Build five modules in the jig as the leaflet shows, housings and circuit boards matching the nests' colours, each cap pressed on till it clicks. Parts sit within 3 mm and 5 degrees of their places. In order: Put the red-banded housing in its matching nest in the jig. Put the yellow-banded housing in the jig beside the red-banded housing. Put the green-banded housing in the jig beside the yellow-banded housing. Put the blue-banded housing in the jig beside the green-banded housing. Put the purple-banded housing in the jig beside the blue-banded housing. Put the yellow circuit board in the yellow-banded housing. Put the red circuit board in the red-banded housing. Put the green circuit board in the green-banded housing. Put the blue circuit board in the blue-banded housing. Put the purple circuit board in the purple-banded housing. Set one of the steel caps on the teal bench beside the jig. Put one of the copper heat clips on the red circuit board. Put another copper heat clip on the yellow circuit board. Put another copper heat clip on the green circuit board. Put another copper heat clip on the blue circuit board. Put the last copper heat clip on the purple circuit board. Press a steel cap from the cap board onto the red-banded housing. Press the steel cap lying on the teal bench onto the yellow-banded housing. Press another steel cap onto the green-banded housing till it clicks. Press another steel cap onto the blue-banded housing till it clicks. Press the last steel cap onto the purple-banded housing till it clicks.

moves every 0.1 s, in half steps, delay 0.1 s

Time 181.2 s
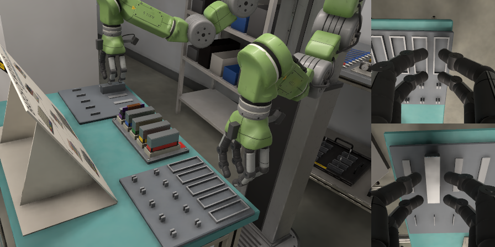C530 R449620521500600500553500415029t519478646i518523647m482523646r482477646e520580543 L538612391500600500552500414013t519514646i518485646m482485646r482515646e583575448

R503526501
R503522501
R503514501
hold
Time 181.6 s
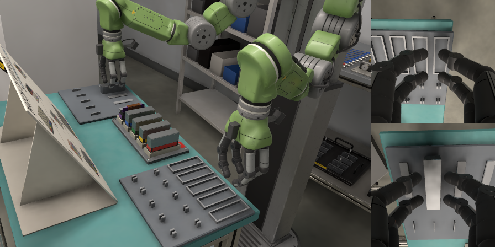C530 R449625521500600500554500416029t519478646i518523647m482523646r482477646e521582543 L538612390500600500552500414013t519514646i518485646m482485646r482515646e583575448

hold
hold
hold
Rt499503500i500496500m500497500r500503500
Ri500495500m500496500r500504500
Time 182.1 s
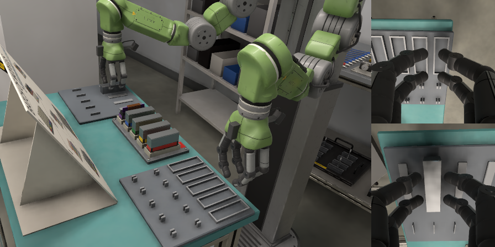C530 R449625521500600500554500416028t519478646i518522647m482522646r482478646e521582543 L538612391500600500552500414013t519514646i518485646m482485646r482515646e583575448

Rt500504500i500495500m500496500r500504500
Rt500504501i500495500m500496500r500504500
Ri500495499m500496500r500505500
Rt500499500i500500499m500499500r500499500
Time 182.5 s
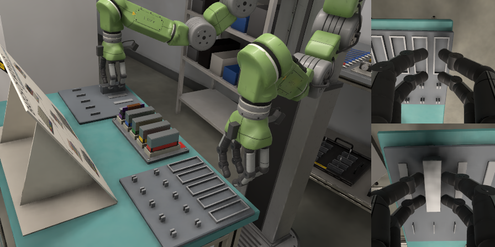C530 R449625521500600500554500416020t518482647i518518647m482518647r482481647e521582543 L538612391500600500552500414013t519514646i518485646m482485646r482515646e583575448

Rt500509496i500486494m500487495r500513495
Rt500522489i500469484m500470485r500530484
Rt500532482i500457472m500458473r500543472
Ri500457472m500458473r500543472
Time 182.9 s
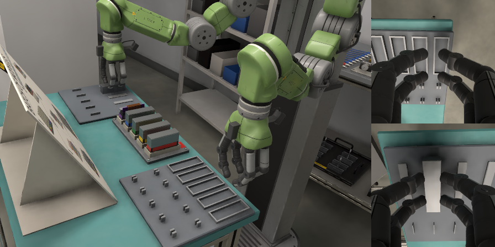C530 R449625521500600500554500416016t518483646i518516646m482516646r482483645e521582543 L538612390500600500552500414013t519514646i518485646m482485646r482515646e583575448

R501494502r500542473
R503476498
R508456490
R518438469498500501500
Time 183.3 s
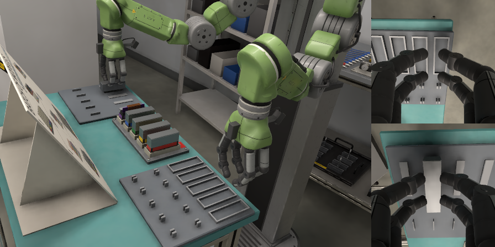C530 R450620520500600500554500416016t518484645i518516646m482516646r482484645e520580543 L538612391500600500552500414013t519514646i518485646m482485646r482515646e583575448

R529434446
R543454423498500504500
R553478407498500504500
R555492401498500504500
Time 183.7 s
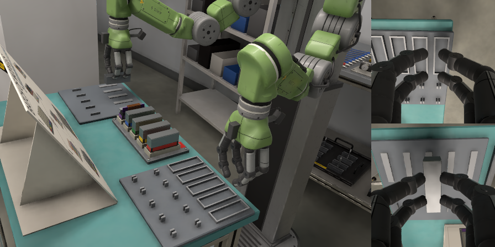C530 R460610501496600498554501416016t518484645i518516646m482516646r482484645e523577539 L538612390500600500552500414013t519514646i518485646m482485646r482515646e583575448

R554496399495500503500
R554498402495500503500
R552500410495500503500
R540498429495500503500
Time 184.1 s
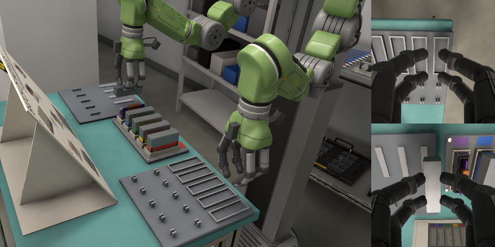C530 R470610482493600496554500416016t518484645i518516646m482516646r482484645e526579532 L538612390500600500552500414013t519514646i518485646m482485646r482515646e583575447

R528500451497500502500
R516504476
R504506495
R501504502
